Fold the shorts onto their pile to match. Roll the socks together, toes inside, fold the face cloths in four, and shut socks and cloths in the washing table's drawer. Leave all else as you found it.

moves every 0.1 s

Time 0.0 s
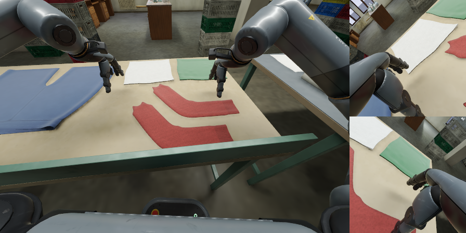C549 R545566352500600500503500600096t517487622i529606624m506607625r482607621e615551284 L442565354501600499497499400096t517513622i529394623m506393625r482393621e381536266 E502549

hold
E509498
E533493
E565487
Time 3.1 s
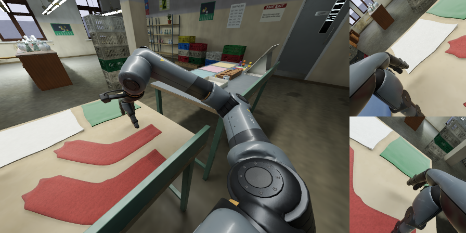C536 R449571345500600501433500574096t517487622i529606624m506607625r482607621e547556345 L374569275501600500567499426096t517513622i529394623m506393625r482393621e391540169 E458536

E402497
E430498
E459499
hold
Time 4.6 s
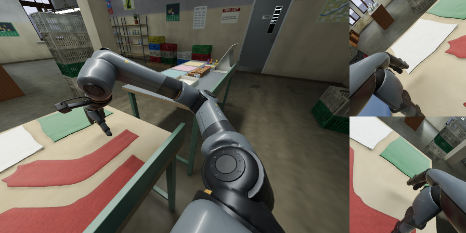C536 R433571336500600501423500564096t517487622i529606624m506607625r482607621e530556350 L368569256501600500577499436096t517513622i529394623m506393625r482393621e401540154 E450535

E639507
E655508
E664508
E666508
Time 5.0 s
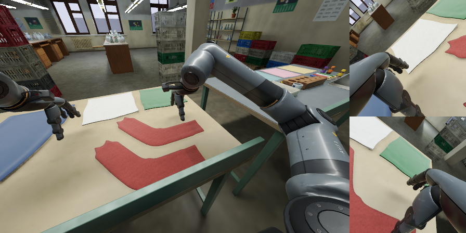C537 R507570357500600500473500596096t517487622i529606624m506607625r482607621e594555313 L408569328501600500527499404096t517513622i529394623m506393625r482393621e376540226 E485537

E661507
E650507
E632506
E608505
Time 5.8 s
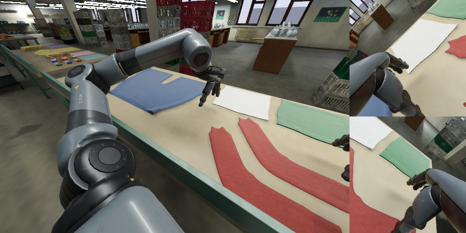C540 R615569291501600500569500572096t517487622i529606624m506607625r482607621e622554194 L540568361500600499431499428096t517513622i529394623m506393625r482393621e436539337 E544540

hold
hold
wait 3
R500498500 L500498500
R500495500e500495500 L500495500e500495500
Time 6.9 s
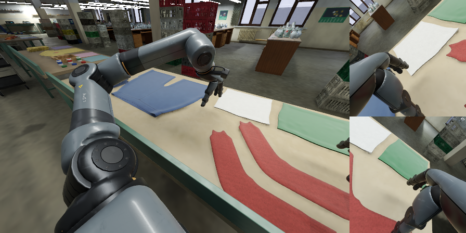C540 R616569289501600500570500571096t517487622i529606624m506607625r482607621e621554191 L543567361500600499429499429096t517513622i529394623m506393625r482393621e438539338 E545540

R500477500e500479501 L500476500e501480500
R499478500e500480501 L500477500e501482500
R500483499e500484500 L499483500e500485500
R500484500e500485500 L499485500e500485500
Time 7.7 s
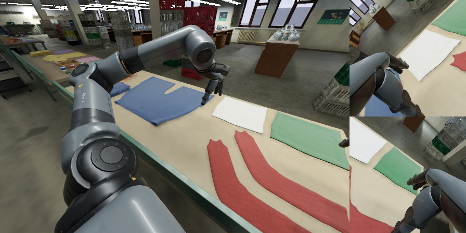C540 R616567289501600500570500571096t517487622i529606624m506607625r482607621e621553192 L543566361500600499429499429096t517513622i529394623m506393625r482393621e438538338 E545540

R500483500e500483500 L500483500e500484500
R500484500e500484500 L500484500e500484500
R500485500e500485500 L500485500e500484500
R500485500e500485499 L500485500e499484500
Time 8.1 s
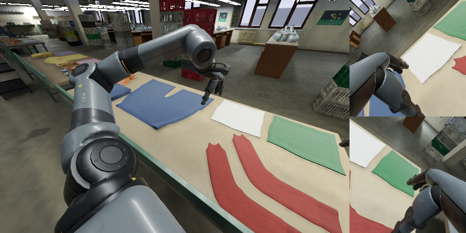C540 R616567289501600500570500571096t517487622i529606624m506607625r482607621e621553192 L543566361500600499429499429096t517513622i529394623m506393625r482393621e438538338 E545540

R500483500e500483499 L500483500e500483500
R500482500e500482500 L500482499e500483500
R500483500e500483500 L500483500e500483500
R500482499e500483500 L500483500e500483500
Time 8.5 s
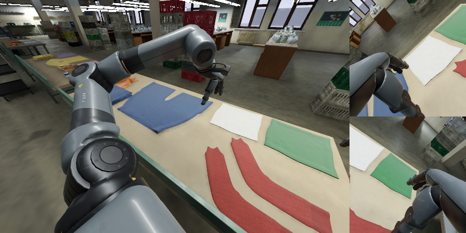C540 R616567289501600500570500571096t517487622i529606624m506607625r482607621e621553192 L543566361500600499429499429096t517513622i529394623m506393625r482393621e438538338 E545540

R500483500e500484500 L500483500e500483500
R500483500e500483500 L500482500e500483500
R500484500e500483500 L500483500e500484500
R500484500e500484500 L500485500e500485500
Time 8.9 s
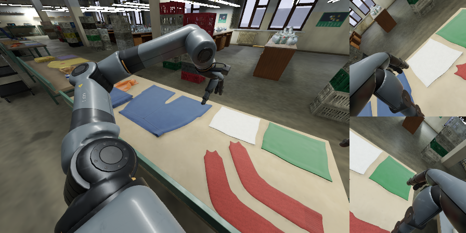C540 R616567289501600500570500571096t517487622i529606624m506607625r482607621e621553192 L543565361500600499429499429096t517513622i529394623m506393625r482393621e438538338 E545540

R500485500e500485500 L500486500e499485500
R500484500e500484500 L500484500e499483500
R500483500e500482499 L500482499e499482500
R500481499e500481500 L499481499e500481500
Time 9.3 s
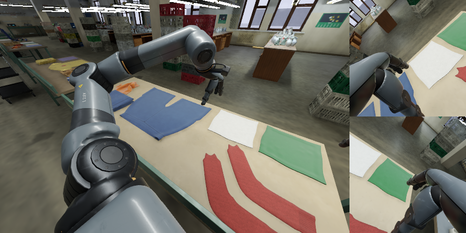C540 R616568289501600500570500571096t517487622i529606624m506607625r482607621e621553192 L543566361500600499429499429096t517513622i529394623m506393625r482393621e438538338 E545540

R500480499e500481500 L499480500e500480500
R499479500e500479500 L500479500e500479500
R499479500e500479500 L500479500e500479500
R500479500e500479500 L500479500e500479500
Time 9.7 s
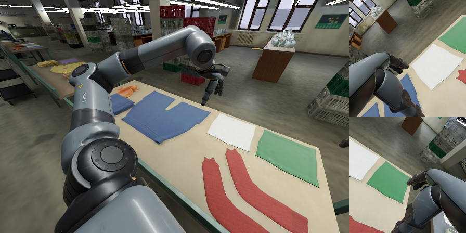C540 R616568289501600500570500571096t517487622i529606624m506607625r482607621e621553192 L542566361500600499429499429096t517513622i529394623m506393625r482393621e438538338 E545540

R500479500e500479500 L500479500e500479500
R500479500e500479500 L500479500e500479500
R500480500e500480500 L500480500e500479500
R500483500e500480499 L500482500e499479500
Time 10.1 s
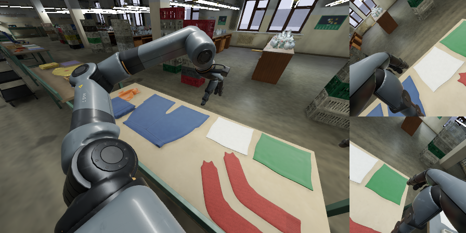C540 R616568289501600500570500571096t517487622i529606624m506607625r482607621e621553192 L542566361500600499429499429096t517513622i529394623m506393625r482393621e438539338 E545540

R500486500e500482498 L500486500e499481499
R500490499e500488499 L500490499e499487499
R500494499e500495500 L500494499e500494500
Re500497499
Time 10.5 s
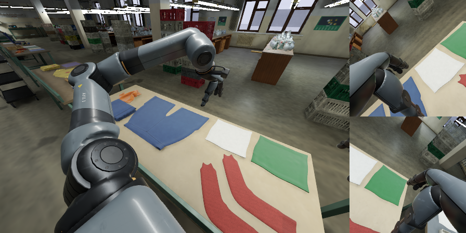C540 R616569289501600500570500571096t517487622i529606624m506607625r482607621e621554191 L543567361500600499429499429096t517513622i529394623m506393625r482393621e438538338 E545540

hold
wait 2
L500499500
E506499
E526491
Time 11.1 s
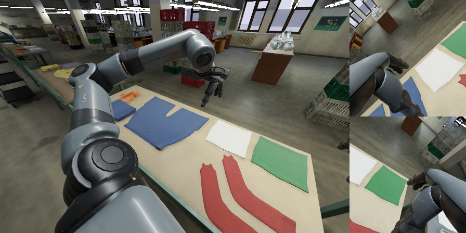C540 R616570289501600500570500571096t517487622i529606624m506607625r482607621e621554191 L543568361500600499429499429096t517513622i529394623m506393625r482393621e438538338 E545540

E557479
E589467
E611459
E617458
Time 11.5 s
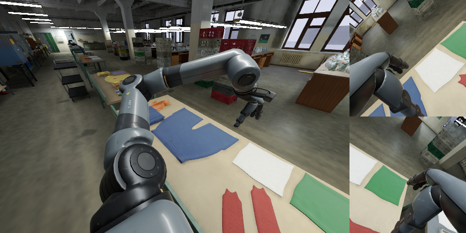C533 R629572249500600500589500545096t517487622i529606624m506607625r482607621e603556154 L583571340500600499410499456096t517513622i529394623m506393625r482393621e476541352 E564533

E604462
E574473
hold
hold
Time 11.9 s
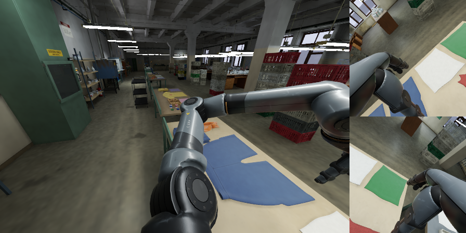C525 R628575200500600500600500509096t517487622i529606624m506607625r482607621e569559122 L618574303499600499400499491096t517513622i529394623m506393625r482393621e523544353 E585525

hold
hold
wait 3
E493501
E475503
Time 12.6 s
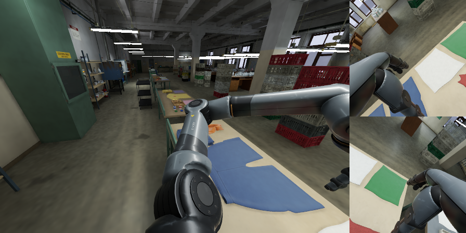C525 R628575199500600500600500508096t517487622i529606624m506607625r482607621e568560122 L619574301499600499400499493096t517513622i529394623m506393625r482393621e525544352 E586525

E447506
E416510
E387513
E365516
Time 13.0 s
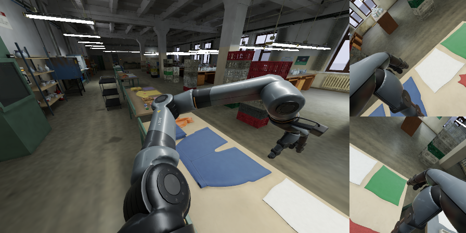C527 R630574238500600500593500538096t517487622i529606624m506607625r482607621e597559147 L591573333500600499407499462096t517513622i529394623m506393625r482393621e485543353 E568527

E350518
E343518
E345518
E357516
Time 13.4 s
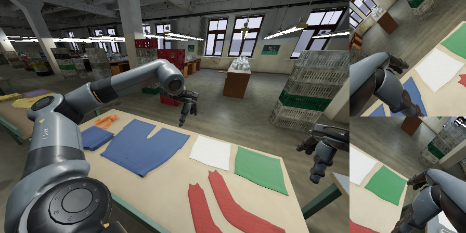C532 R596573316501600500549500587096t517487622i529606624m506607625r482607621e627557223 L506571365500600499451499413096t517513622i529394623m506393625r482393621e411542315 E530532

E377514
E404511
E437508
hold
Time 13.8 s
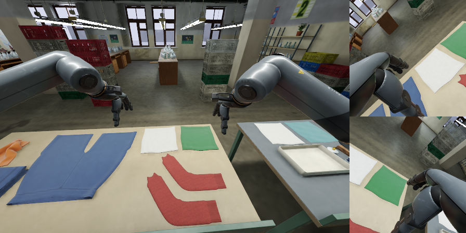C535 R547572349500600500504500600096t517487622i529606624m506607625r482607621e616556280 L444570352501600499495499400096t517513622i529394623m506393625r482393621e382540265 E503535

hold
hold
hold
hold
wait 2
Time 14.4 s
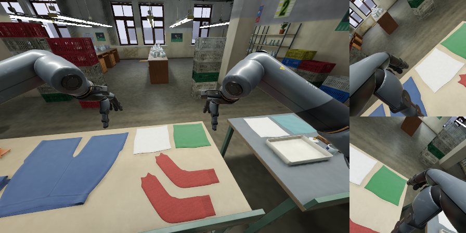C535 R541571351500600500500500600096t517487622i529606624m506607625r482607621e614556285 L438570350501600499500499400096t517513622i529394623m506393625r482393621e380540260 E500535

E493499
E475497
E447494
E416490
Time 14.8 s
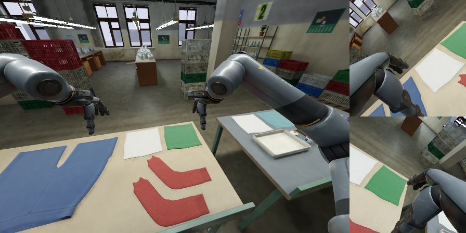C534 R524572355500600500486500599096t517487622i529606624m506607625r482607621e605556299 L423570340501600500513499401096t517513622i529394623m506393625r482393621e377541243 E492534

E387487
E365484
E349482
E343482
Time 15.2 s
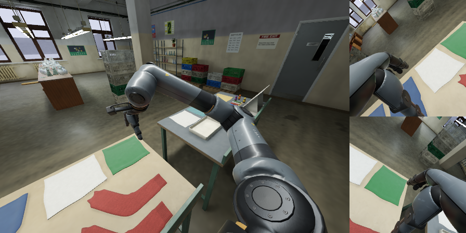C530 R450573345500600501433500575096t517487622i529606624m506607625r482607621e548558343 L374572276501600500566499425096t517513622i529394623m506393625r482393621e391542170 E458530

E345482
E357483
E377486
E404489
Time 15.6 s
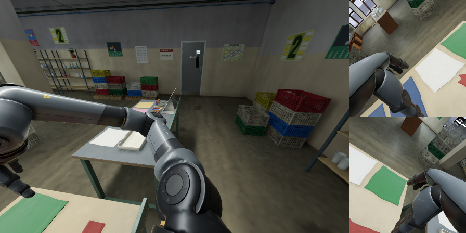C526 R393575293500600501403500523096t517487622i529606624m506607625r482607621e474559348 L370573193501600500597499477096t517513622i529394623m506393625r482393621e444544115 E423526

E437493
hold
hold
hold
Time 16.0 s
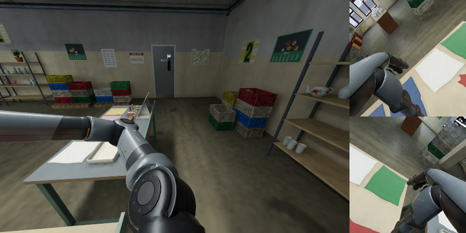C525 R384575274500600501400500507096t517487622i529606624m506607625r482607621e455560342 L377574172501600501600499493096t517513622i529394623m506393625r482393621e463544107 E414525

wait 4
E504500
E517500
E536500
E559500
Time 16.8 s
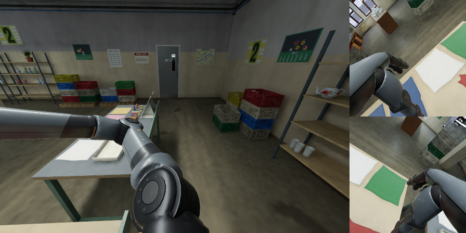C525 R387575281500600501401500513096t517487622i529606624m506607625r482607621e462560345 L374574179501600501599499487096t517513622i529394623m506393625r482393621e456544110 E418525

E583500
E605500
E626500
E643500
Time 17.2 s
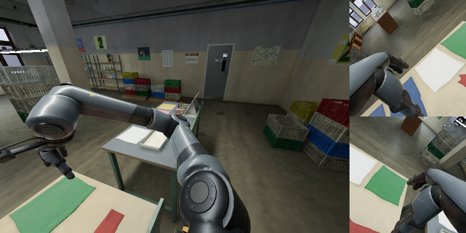C525 R419575324500600501415500552096t517487622i529606624m506607625r482607621e513560351 L366574236501600500585499447096t517513622i529394623m506393625r482393621e412544139 E442525

E658500
E669500
E677500
E681500
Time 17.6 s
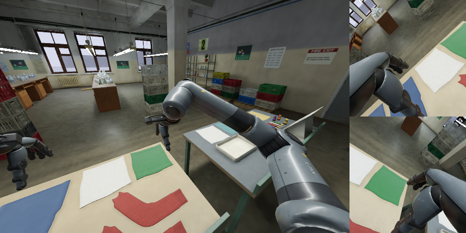C525 R504575355500600500470500596096t517487622i529606624m506607625r482607621e592560314 L406574324501600500529499404096t517513622i529394623m506393625r482393621e377544221 E483525

E681500
E677500
E670500
E659500
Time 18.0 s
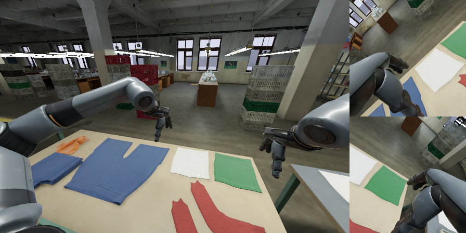C525 R585575326501600500538500592096t517487622i529606624m506607625r482607621e627560237 L490574364500600499461499408096t517513622i529394623m506393625r482393621e402544303 E523525

E645500
E628500
E609500
E586500
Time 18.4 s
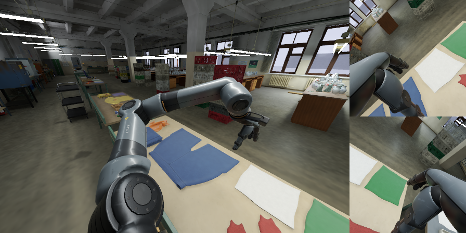C525 R629575251500600500588500547096t517487622i529606624m506607625r482607621e605560156 L580574341500600499412499453096t517513622i529394623m506393625r482393621e473544350 E562525

E562500
E538500
hold
hold
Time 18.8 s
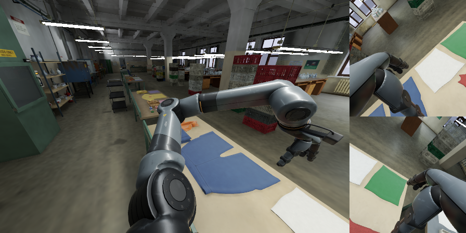C525 R631575224500600500596500528096t517487622i529606624m506607625r482607621e587560136 L602574323500600499404499473096t517513622i529394623m506393625r482393621e499544354 E574525

hold
hold
hold
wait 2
B495500503
